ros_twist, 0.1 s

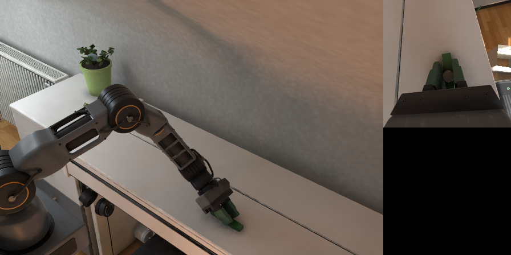R 530 -314 807, 0 -79 -61, -100 0 0, 24. Camera -235 -812 1761, 63 53 -57, 64 -76 0

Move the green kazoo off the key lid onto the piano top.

twist: {linear: {x: 0.002, y: 0.002, z: 0.003}, angular: {x: 0.00, y: 0.00, z: 0.00}}
gripper: {position: 0.018}
